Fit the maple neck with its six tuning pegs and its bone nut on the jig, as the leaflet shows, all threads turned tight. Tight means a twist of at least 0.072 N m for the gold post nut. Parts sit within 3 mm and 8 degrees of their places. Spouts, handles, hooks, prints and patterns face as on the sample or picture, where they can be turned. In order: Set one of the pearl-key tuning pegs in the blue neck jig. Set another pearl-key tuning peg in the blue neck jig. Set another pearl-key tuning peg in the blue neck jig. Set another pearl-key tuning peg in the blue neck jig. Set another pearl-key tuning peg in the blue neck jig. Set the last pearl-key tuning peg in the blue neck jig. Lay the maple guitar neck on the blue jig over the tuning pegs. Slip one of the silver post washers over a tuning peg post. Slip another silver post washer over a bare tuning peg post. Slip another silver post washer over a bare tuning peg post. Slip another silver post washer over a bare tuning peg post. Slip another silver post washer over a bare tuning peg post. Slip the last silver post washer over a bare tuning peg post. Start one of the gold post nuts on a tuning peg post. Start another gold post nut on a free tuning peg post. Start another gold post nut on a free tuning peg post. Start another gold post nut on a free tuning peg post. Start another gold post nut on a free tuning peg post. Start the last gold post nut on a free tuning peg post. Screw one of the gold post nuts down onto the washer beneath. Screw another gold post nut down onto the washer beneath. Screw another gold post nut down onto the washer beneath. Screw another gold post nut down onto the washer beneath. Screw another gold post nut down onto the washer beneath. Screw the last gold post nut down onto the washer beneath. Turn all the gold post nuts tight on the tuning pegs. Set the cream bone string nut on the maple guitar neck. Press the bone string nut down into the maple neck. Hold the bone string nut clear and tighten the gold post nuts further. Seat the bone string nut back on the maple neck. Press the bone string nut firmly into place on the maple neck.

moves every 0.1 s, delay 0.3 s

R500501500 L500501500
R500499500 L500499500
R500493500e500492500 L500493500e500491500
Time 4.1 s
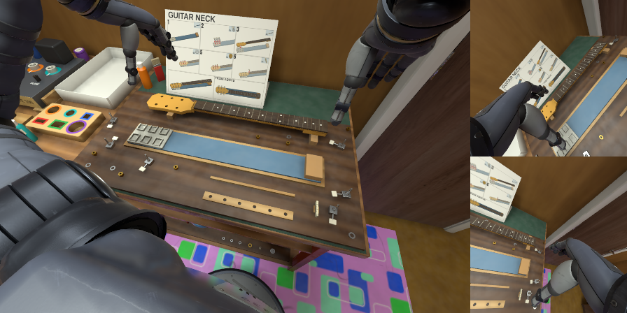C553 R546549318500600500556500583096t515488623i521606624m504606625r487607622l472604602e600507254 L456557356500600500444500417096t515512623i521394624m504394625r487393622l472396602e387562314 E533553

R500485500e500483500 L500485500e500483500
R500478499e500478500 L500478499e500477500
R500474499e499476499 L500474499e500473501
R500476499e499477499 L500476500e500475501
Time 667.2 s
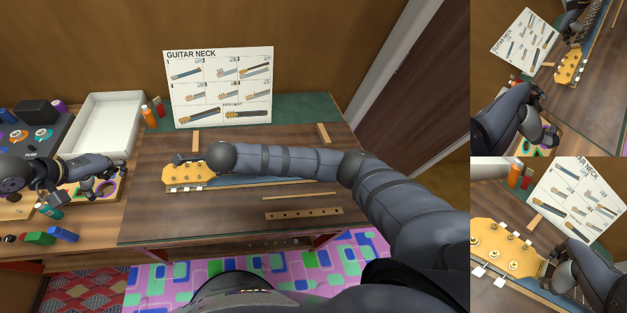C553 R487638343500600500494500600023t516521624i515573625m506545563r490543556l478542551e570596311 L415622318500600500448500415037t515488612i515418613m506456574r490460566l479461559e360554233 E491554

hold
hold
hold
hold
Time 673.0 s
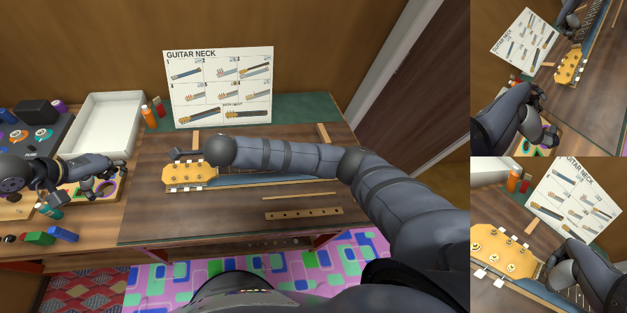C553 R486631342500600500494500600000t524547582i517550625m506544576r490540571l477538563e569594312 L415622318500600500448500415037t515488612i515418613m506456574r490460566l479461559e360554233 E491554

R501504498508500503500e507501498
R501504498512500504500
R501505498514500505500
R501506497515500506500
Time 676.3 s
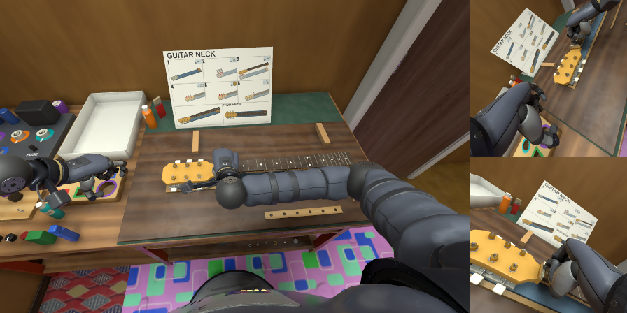C553 R486637343486592536496463593000t521544580i517549625m506544574r490540566l478538559e575601307 L415622319500600501448500415037t515488612i515418613m506456574r490460566l479461559e360554235 E491554

R501517502i501496499
R501511502
R501503503496500498500
R500496502496500498500
R499493502492500497500i500497499
R499492502488500495500i499500500e493488511
R498493503484500494500i499502501
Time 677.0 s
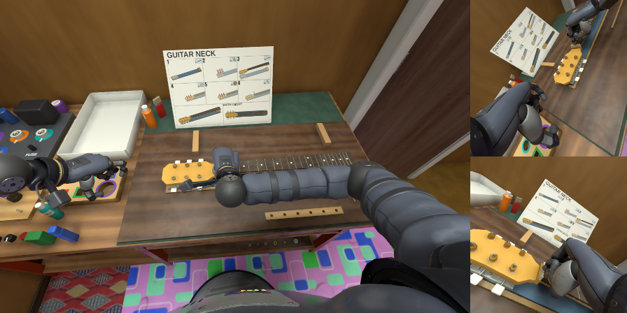C553 R487636342488594532496467594000t521544580i518547624m506544574r490540566l478538559e575600306 L415622318500600500448500415037t515488612i515418613m506456574r490460566l479461559e360554233 E491554

R497494504483500494500
R497496503485499495500
R499497502488500496500
hold
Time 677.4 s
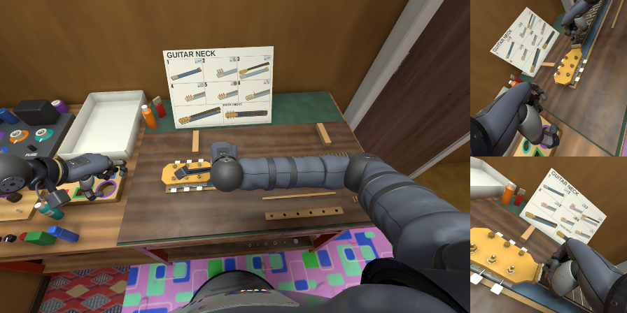C553 R486633343495599514494486599000t521544580i517547624m506544574r490540566l478538559e571596311 L415622318500600500448500415037t515488612i515418613m506456574r490460566l479461559e360554234 E491554

R500500500498500499500
hold
hold
hold
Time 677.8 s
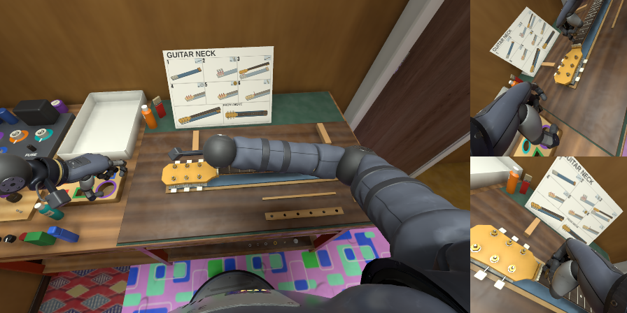C553 R486632342499600500494500600000t521544580i517547624m506544574r490540566l478538559e569594312 L415622318500600500448500415037t515488612i515418613m506456574r490460566l479461559e360554233 E491554

hold
Rt500500502i499504501
Rt500499514i498518504
Rt497483536i497538504
Rt495455541i498548501
Rt495447526i500543496l501501500
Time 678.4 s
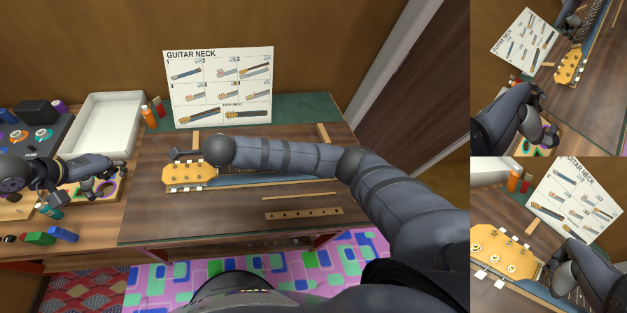C553 R486632343499600500494500600000t521544582i517548625m506544574r490540566l478538559e568594312 L415622318500600500448500415037t515488612i515418613m506456574r490460566l479461559e360554233 E491554

Rt497462507
Rt499483498
Rt500494498
hold
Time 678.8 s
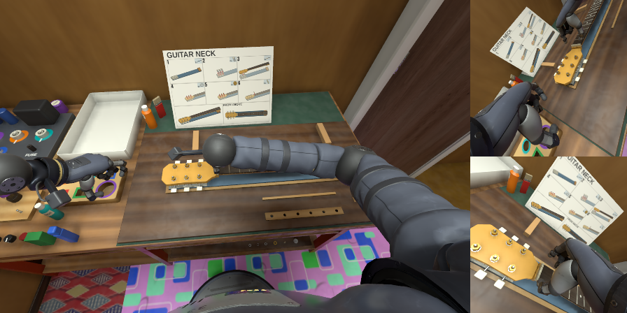C553 R486632343499600500494500600064t515494625i515601625m506544574r490540566l478539559e569594312 L415622318500600500448500415037t515488612i515418613m506456574r490460566l479461559e360554233 E491554

Rt500509501i500491501
R500503500t500516502i500488501
R501505500i500489500
R501506499
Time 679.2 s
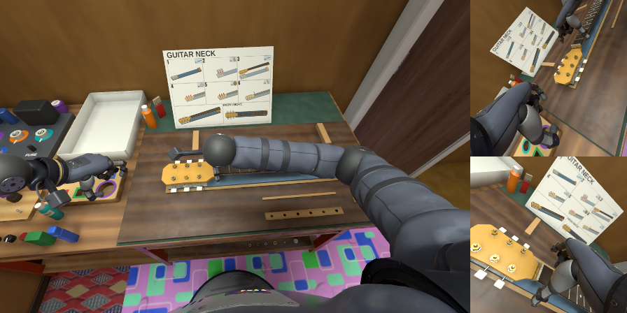C553 R486632343499600500494500600071t515488623i515604624m506544574r490540566l479539559e569594312 L415622318500600500448500415037t515488612i515418613m506456574r490460566l479461559e360554233 E491554

R501506499i500492499
R500506499i499495500
R500507500t499501498i499495500
R500507500t500506499i500497500
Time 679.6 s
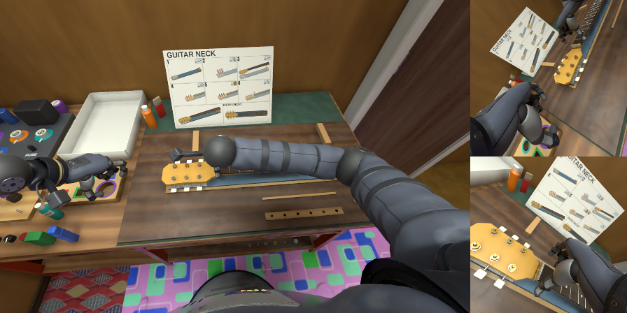C553 R486634342499600500494500600046t516505626i516588625m506544574r490540566l479539559e569595312 L415622318500600500448500415037t515488612i515418613m506456574r490460566l479461559e360554233 E491554

R500507499t500500499i501496500
R500506499t500501500i500494500m500500497r500501498l500500498
R500506500i500499500m501500500r500500501l500500501
R501505500t500506500i500497500m500500499r500500499l501500500
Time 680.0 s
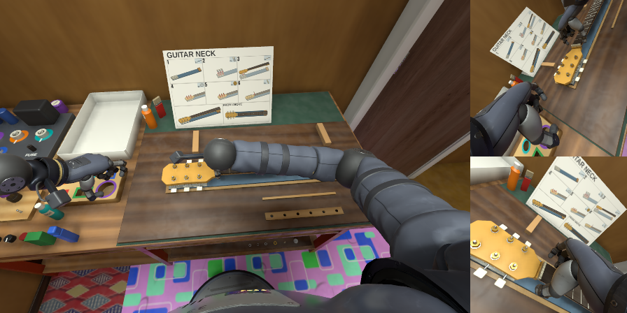C553 R486636342499600500494500600040t515508625i515583625m506544574r490540566l479539559e569596311 L415622318500600500448500415037t515488612i515418613m506456574r490460566l479461559e360554233 E491554

R501505500t500504500i500503500m500500502r500500501l501500501
R500504500m500500501
R500504500
hold
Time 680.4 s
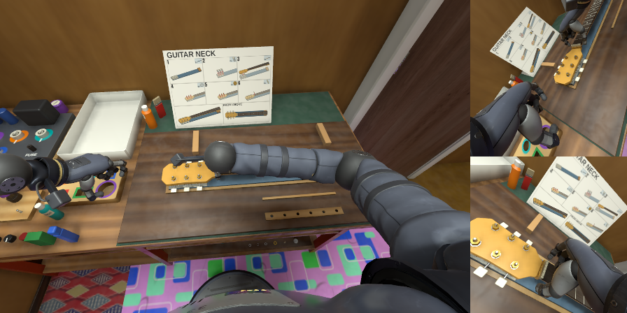C553 R486638342499600500494500600036t515510624i515579625m506544573r490540565l479539559e569597310 L415622318500600500448500415037t515488612i515418613m506456574r490460566l479461559e360554233 E491554

hold
Rt500504500i500496500
Ri500495500
Rt500504500i500495500
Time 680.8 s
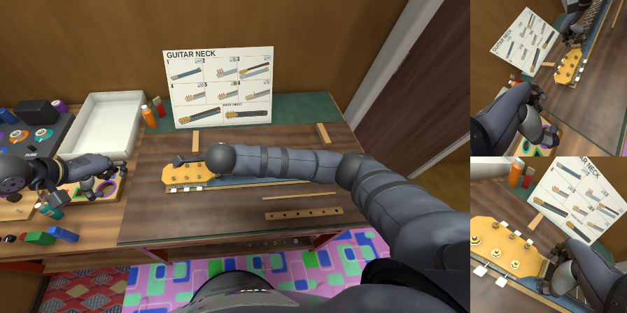C553 R486639342499600500494500600037t515511624i515582625m506544574r490540566l479539559e569597310 L415622318500600500448500415037t515488612i515418613m506456574r490460566l479461559e360554233 E491554

Rt500504500i500495500
Rt500504500i500495500
Rt500504500i500495500
Rt500504500i500501500
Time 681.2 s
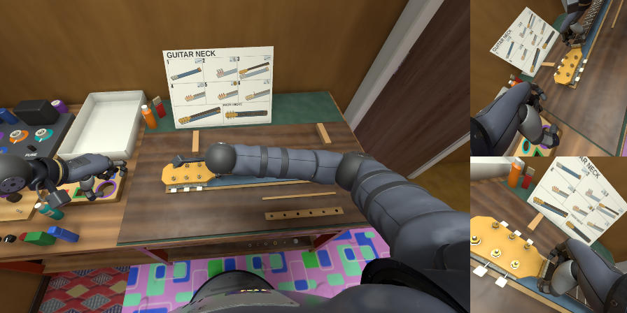C553 R486639342499600500494500600029t515516624i515576625m506544574r490540566l479539559e569597310 L415622318500600500448500415037t515488612i515418613m506456574r490460566l479461559e360554233 E491554

Rt500504500i500501500
Rt500501500i500497500
Rt500503499i500493499m500500498r500500498l500500499
Rm500500497r500500497l500500498
Rt500504499m500500497l500500497
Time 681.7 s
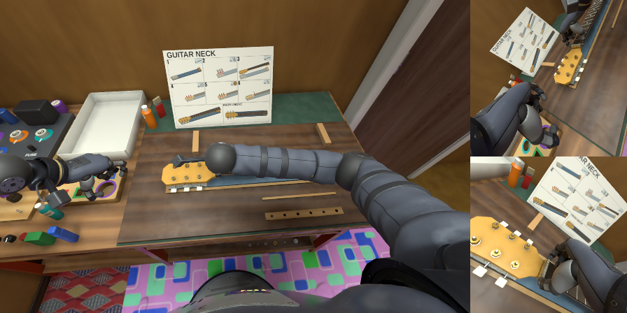C553 R486639342499600500494500600025t515520625i515575626m506544574r490540566l479539559e569597310 L415622318500600500448500415037t515488612i515418613m506456574r490460566l479461559e360554233 E491554

Rm500500497r500500497
Rm500500497l500501498
Rr500501498
hold
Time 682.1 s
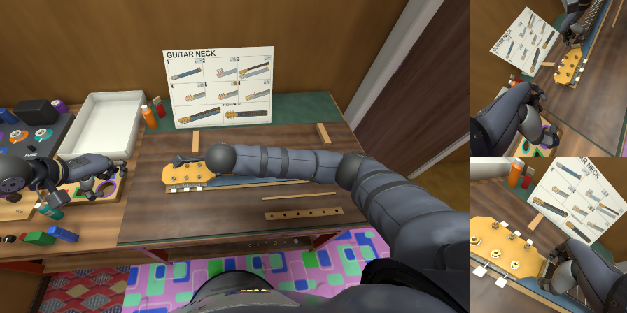C553 R486639342499600500494500600024t515520624i515574625m506544571r490540563l479539557e569597310 L415622318500600500448500415037t515488612i515418613m506456574r490460566l479461559e360554233 E491554

hold
Rt500502500i500497500 L502502501500503500500t501493494i501508494
R500500499t500501500i501500500r500499500 L505503504500508500500t501488494i501512494
Rt500498500i500501500 L510506508500516500500i501511496
Rt500497500i500502500 L514508512500524500500t501491498i501506499
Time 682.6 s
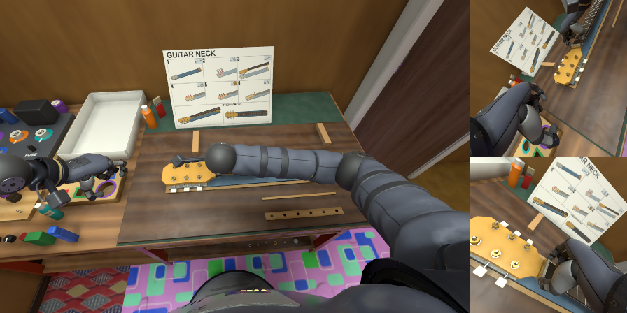C553 R486639342499600500494500600024t515520624i514575625m506544568r490541561l478540555e569597310 L416622318500600500446500416034t516486611i516420612m506456574r490460566l479461559e360554234 E491554

Rt500495500i500503500 L518511516500533500500t501492499i500505500
R500500501t500492500i500508500m500500502r500500501l500500501 L521512519500539500500t501494500i501505500e509512544
R500495501i500506500m500500504r500500502l500500502e500495504 L523513520501542499500t500500501i500502500e515514551
R502490500m500500504e502493505 L524513520501543499500t500504500i501504499m500500499r500500499l500500499e520516554
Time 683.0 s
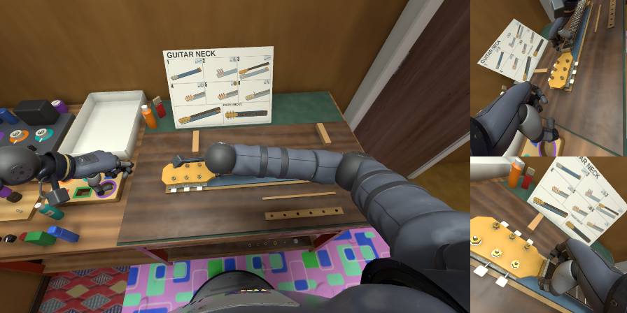C553 R486639342499600500494500600027t515518624i515577626m506544568r490540561l478540555e569597310 L420624322500600500426500433017t517475606i517431608m506456574r490460566l479461559e362558245 E491554

R511486501m500500503r500500502l500500502e510492503 L525513520500543499500t500502500i500502500m500500501r499500500l501500500e527517555
R522485502m500500502r500500502e521491500 L524512520500543500500t500500499m500500501e533516556
R538485504r500500502e536489496 L524513520501543500500t500495499i500504499m500500498r500500499l500500499e539514555
R551487505r500500502e549487491 L525513520501543500500t500499500i500501500m500500499r501500500l500500501e545511554
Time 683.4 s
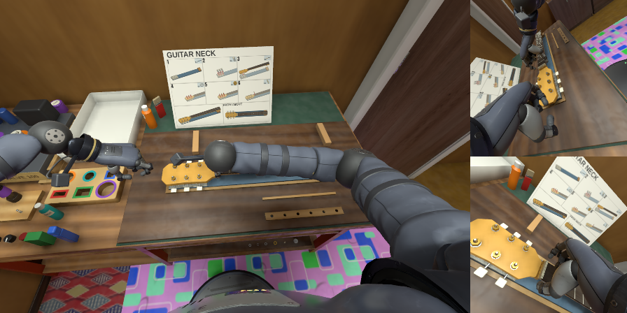C553 R487635342499600500493500600037t515511624i515583626m506544572r490540563l478540557e571594312 L430630330501600500401501489013t517474607i518435607m506456574r490460566l479461559e371564267 E491554

R559492505l501499501e557484484 L525512520500543500500t500497499i500503499m500500499r500500499l500500499e551509552
R563496505e559482478 L523512520500541500500t500499501i499498501m500500501r500500501l500500501e556506547
R564499505e558479472 L520511517500535500500m500500501e553504537
R562500505e554476468 L516509513500529500500i500498501e546502527
